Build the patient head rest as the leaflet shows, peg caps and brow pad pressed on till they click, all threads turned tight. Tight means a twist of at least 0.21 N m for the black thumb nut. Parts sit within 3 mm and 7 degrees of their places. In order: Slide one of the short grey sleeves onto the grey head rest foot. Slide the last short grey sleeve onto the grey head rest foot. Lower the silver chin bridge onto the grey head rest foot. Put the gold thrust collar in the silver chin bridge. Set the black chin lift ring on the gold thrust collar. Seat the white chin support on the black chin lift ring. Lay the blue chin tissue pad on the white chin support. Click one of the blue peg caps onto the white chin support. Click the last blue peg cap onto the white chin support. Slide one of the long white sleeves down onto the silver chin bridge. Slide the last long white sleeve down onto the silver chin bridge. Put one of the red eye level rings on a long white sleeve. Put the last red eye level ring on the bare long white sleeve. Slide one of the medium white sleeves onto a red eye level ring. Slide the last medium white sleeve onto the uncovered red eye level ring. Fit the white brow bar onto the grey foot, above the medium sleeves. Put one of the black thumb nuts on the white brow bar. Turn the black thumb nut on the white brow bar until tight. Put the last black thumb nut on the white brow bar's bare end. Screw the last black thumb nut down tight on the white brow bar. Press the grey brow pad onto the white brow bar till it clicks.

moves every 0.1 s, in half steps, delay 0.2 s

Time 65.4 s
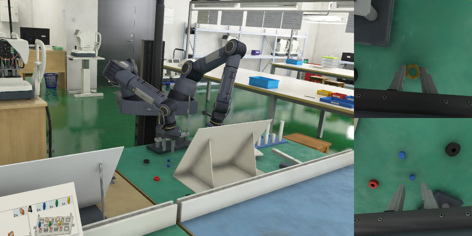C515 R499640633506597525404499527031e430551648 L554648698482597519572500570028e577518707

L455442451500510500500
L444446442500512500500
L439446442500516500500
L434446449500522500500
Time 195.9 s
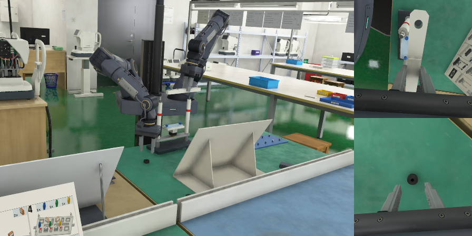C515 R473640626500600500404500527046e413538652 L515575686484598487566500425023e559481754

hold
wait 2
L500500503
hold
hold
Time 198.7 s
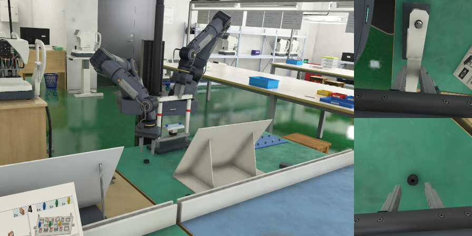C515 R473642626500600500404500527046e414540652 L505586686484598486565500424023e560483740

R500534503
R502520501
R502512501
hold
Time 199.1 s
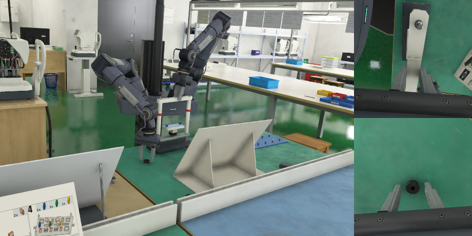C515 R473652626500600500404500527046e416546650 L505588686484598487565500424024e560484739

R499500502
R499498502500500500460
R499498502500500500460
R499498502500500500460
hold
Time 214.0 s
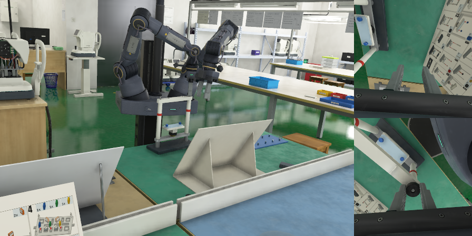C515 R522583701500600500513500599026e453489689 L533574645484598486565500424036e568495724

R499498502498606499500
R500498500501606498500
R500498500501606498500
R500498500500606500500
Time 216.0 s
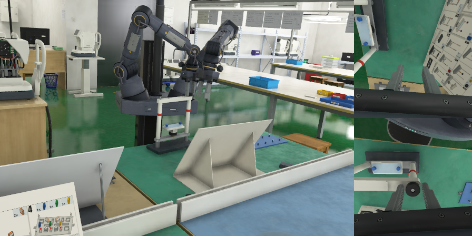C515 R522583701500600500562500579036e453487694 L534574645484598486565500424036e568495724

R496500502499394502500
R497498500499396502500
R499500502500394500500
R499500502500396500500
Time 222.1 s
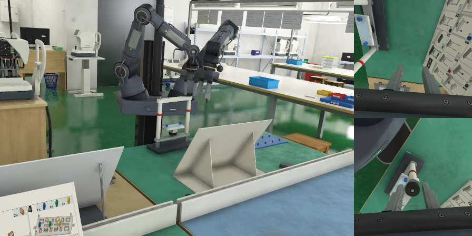C515 R522584700500600500599500488036e456483704 L533574645484598486565500424036e568494724

R497498503498392499500
R497498500498392499500
R499500502499392502500
R499500502499390502500
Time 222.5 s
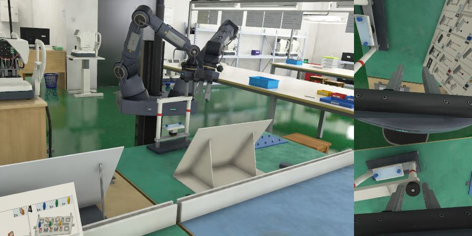C515 R522583700501600500577500564036e454486696 L534574645484598486565500424036e568494724

R499498502500394500500
R497498503500392500500e494524459
R497500503500392500500
R497500500500392500500
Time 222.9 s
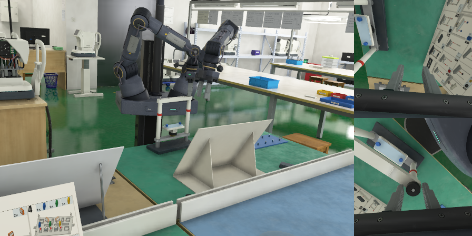C515 R522583700500600500506500600036e453489689 L534574645484598486565500424036e568494724

R499500502500392500500
R497500503500390500500
R499498502498394499500
R497498500498392499500e499532466
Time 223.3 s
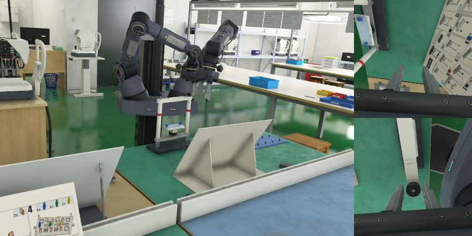C515 R522584701500600501431500572036e452495681 L533574645484598486565500424036e568494724

R499500502500392500500
R499500502500392500500
R497500503498390499500
R497500503498390499500e504536470
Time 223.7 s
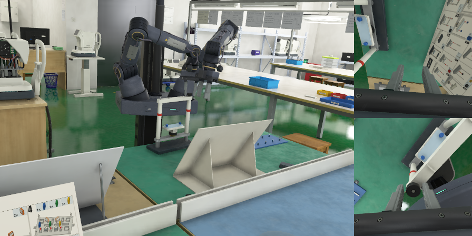C515 R522584700500600501400500500036e452501674 L533574645484598486565500424036e568495724

R499498502500394500500
R499498502499394502500
R499500502498394499500
R497500503500394500500e505538475
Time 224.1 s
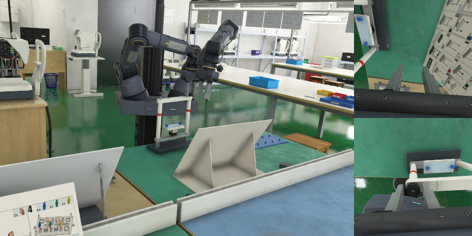C515 R522583700500600500433500426036e453509668 L533574645484598486565500424036e568494724

R497500500500392500500
R499500502500400500464
R499500502500436500500
R499500502500478500500
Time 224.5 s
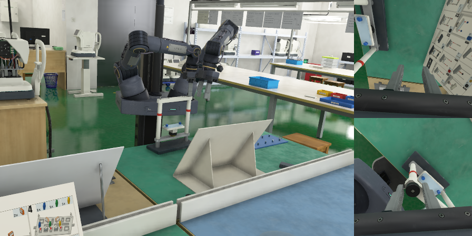C515 R522584700500600500507500400036e454516663 L533574645484598486565500424036e568494724

hold
R497500500
hold
hold
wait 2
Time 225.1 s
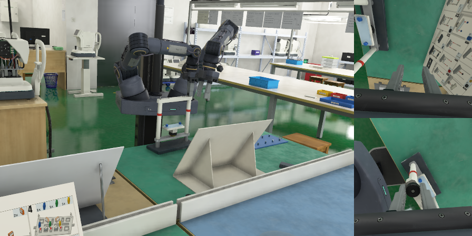C515 R522584701500600501525501403026e454518662 L534574645484598486565500424036e568494724

R497500500498546499500e499492504
R497500500500592500500
R499500502500608500500
R499500502500608500500
R499500502500608500500e495468522
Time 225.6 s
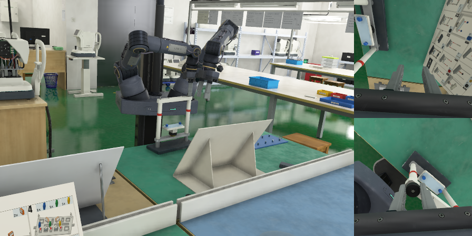C515 R522584701500600500482500402026e454516663 L533574645484598486565500424036e568494724

R499500502500608500500
R499500502500608500500
R499500502500608500500
R499500502500608500500e500472523
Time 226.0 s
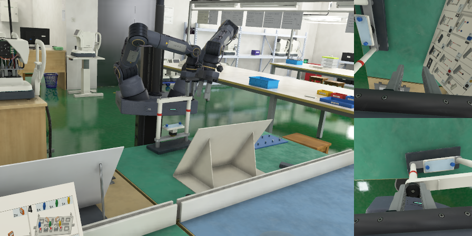C515 R522584700500600500416500446026e453508669 L533574645484598486565500424036e568495724

R499500502500608500500
R499500502500608500500
R499500502500608500500
R499500502500606500500
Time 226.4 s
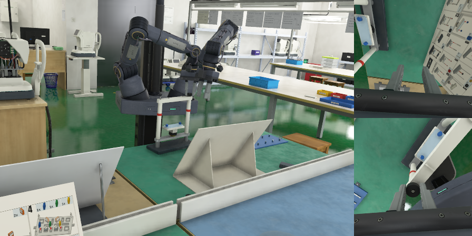C515 R522584700500600500403500525026e452501674 L533574645484598486565500424036e568494724

R499500502500608500500
R499500502500606500500e501480527
R499500502500606500500
R500500500501608498500
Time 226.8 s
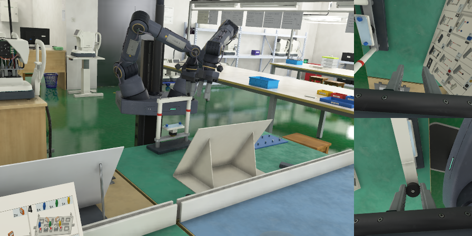C515 R522584700500600500452500588026e453494682 L533574645484598486565500424036e568494724

R500500500501606498500
R500498500500608500500
R500498500500608500500
R500498500500608500500
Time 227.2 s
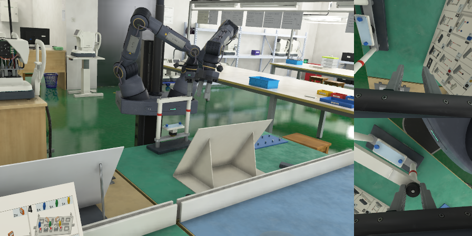C515 R522584701500600500530500595026e453489689 L533574645484598486565500424036e568494724

R500498500500608500500e504488527
R500498500500608500500
R500498500498608499500
R500498500498608499500
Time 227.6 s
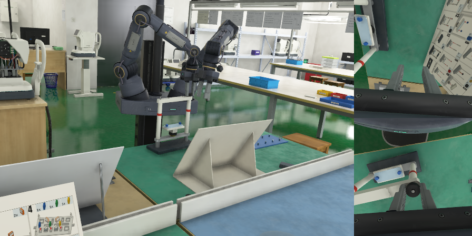C515 R522584701500600500591500542026e454486696 L533574645484598486565500424036e568495724

R500498500498606499510
R498498499500608500500
R498498499500602500500
R498498499498562499500
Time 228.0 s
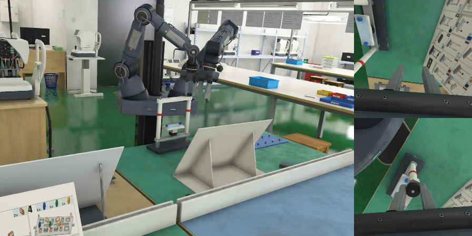C515 R522584701500600500593500463026e456483704 L533574645484598486565500424036e568495724

R499498502498514499500
R497500503500458500500
R497500503500414500500
R497498500500396500500e492512460
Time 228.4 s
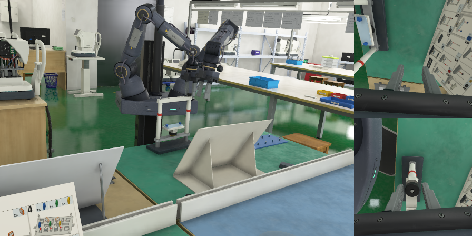C515 R522584700500600500577500436036e457482708 L534574645484598486565500424036e568495724

R496498502499390502500
R497500500498390499500
R499500502500390500500
R497500503500392500500
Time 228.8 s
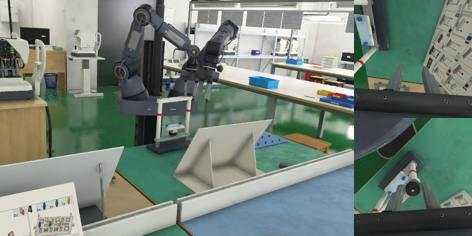C515 R522584700500600500600500509036e455484701 L534574645484598486565500424036e568494724

R497498503500392500500
R499498502500392500500e494520459
R499500502500392500500
R499500502500392500500
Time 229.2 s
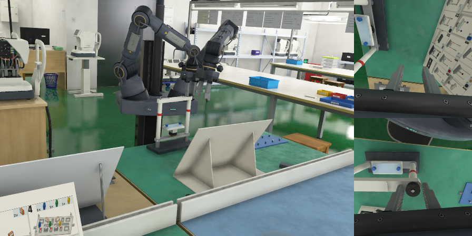C515 R522584701500600500562500579036e454487694 L534574645484598486565500424036e568494724

R499498502498394499500
R499500502498394499500
R496500502499392502500
R496498502499394502500e499528463
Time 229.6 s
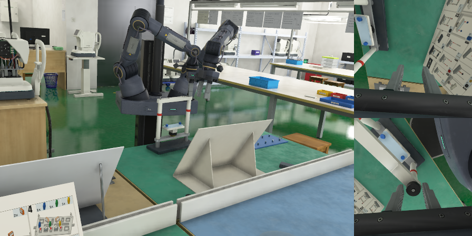C515 R522584700501600500485500599036e453491686 L533574645484598486565500424036e568494724

R499500502500394500500
R499500502500392500500
R499498502498392499500
R499500502498394499500
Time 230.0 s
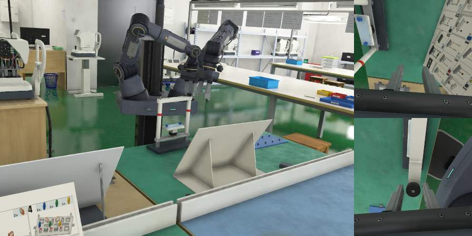C515 R522584700500600500417500556036e452497679 L533574645484598486565500424036e568494724

R497500503500390500500e502536466
R496500502500392500500
R497500500500394500500
R499500502500392500500
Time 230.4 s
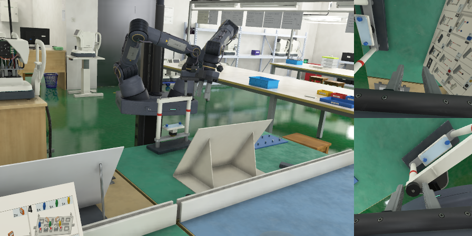C515 R522584701500600500402500479036e453503672 L533574645484598486565500424036e568494724

R500498503500392500500e506538474
R499498502498394499500
R497500500498392499500
R496500502500394500500e508538478
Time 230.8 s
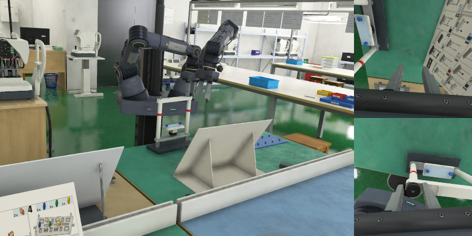C515 R522584701500600500449500414036e453511667 L533574645484598486565500424036e568494724

R497500503500398500500
R499500502500438500500
hold
hold
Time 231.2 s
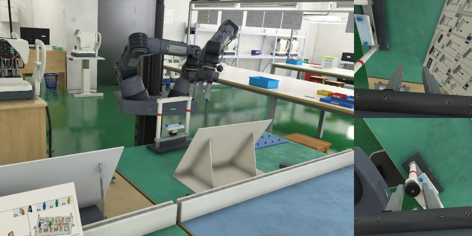C515 R522584700500600500521500402036e454518662 L533574645484598486565500424036e568494724

R499498502500500500464
hold
hold
hold
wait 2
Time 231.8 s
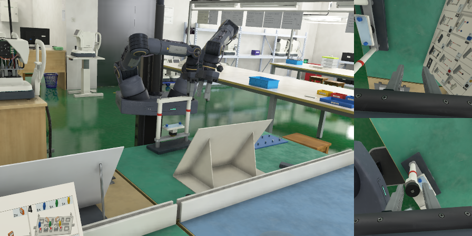C515 R522584700500600500525500403031e454519662 L533574645484598486565500424036e568494724

hold
hold
R499498502498546499500
R499498502498590499500e494474513
R499498502500606500500
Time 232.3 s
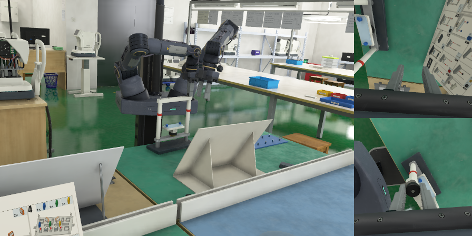C515 R522584701500600501521501402027e454519662 L533574645484598486565500424036e568494724

R499498502500606500500
R499498502500606500500
R499498502500606500500e496470520
R499498502500606500500
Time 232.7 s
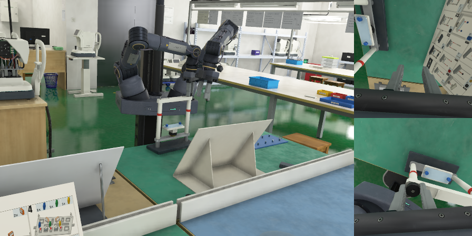C515 R522584701500600500445500417027e453512666 L533574645484598486565500424036e568494724

R499498502500606500500
R499498502500608500500
R499498502500606500500
R499498502500606500500e500476526
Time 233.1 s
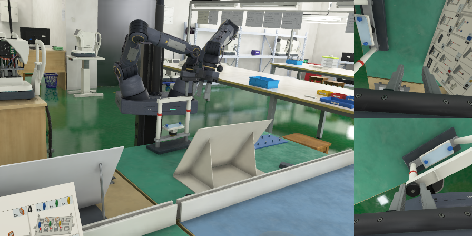C515 R522584701500600500402500482027e453504671 L533574645484598486565500424036e568494724

R499498502500604500500
R499498502500608500500
R499498502500608500500
R499498502500608500500
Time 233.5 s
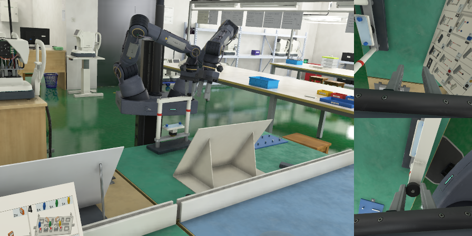C515 R522584701500600500419500558027e452498677 L533574645484598486565500424036e568494724

R499498502500606500500
R499498502500606500500e501480527
R499498502500604500500
R500498500501608498500
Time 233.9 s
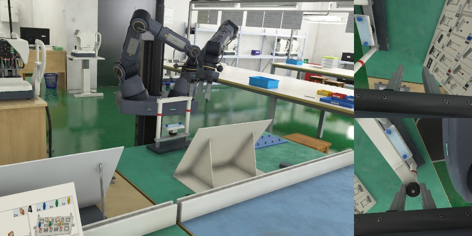C515 R522584701500600500486500599027e453492685 L533574645484598486565500424036e568494724

R500498500501608498500
R500498500500606500500
R500498500500608500500
R500498500500608500500
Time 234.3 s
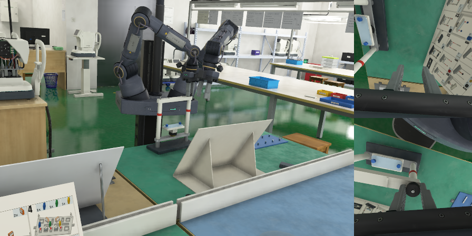C515 R522584701500600500563500578027e454488692 L533574645484598486565500424036e568494724

R500496500498602499500e503488525
R497496503498562499500
R499496504501522498500
hold
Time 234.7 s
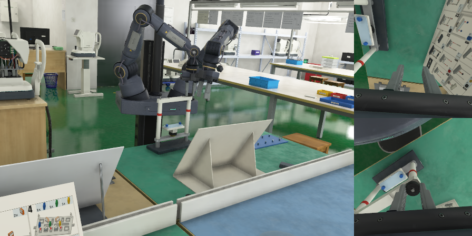C515 R522584700500600500599500515025e455485699 L533574645484598486565500424036e568494724

hold
R499496504500538500500
R499496504500570500500
R499496504500554500500
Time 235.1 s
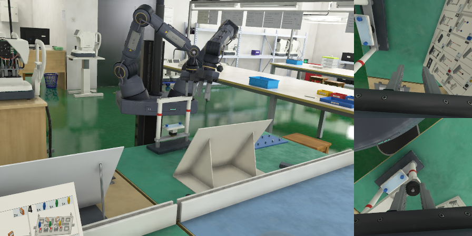C515 R522584700500600500600500507025e455485699 L533574645484598486565500424036e568494724

hold
hold
hold
R500498503500504497515
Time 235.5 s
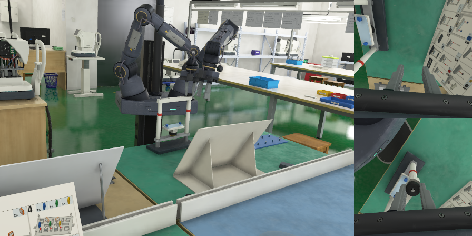C515 R522584700499600500598501478025e456483703 L533574645484598486565500424036e568494724

hold
hold
R499498504500502500500
hold
R499498502
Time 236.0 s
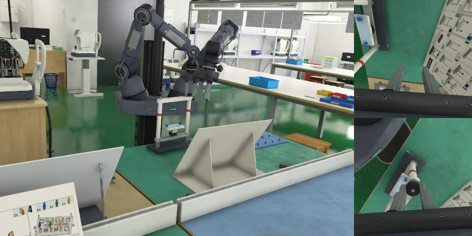C515 R522584700500600500597500477029e456483703 L533574645484598486565500424036e568494724

hold
hold
hold
R496488502
R496470502
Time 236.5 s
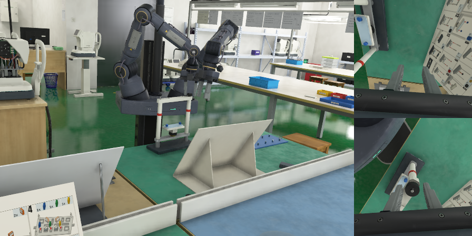C515 R522584700500600500597500477040e456483703 L534574645484598486565500424036e568494724

R499448502
R499432502
R499430502
R497438503
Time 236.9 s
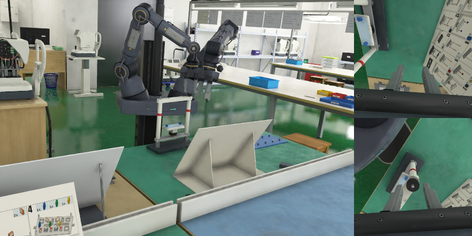C515 R522578700500600500597500476040e453482704 L534574645484598486565500424036e568494724

R497456503
R499474502
R499488502
hold
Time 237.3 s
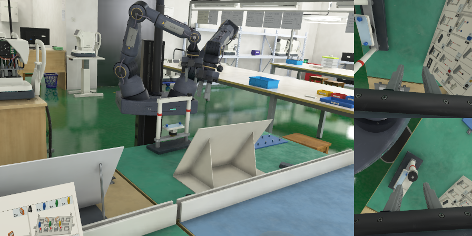C515 R522565701500600500597500477040e448480706 L533574645484598486565500424036e568494724

hold
B500500501
B503500510
B509502526
B515503543
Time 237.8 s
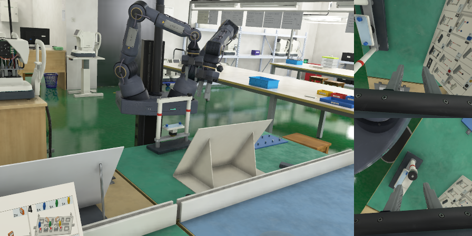C515 R522564701500600500597500477040e448480706 L534574645484598486565500424036e568494724

R501500498 B519504554
B520504560
B520504560
B517504553
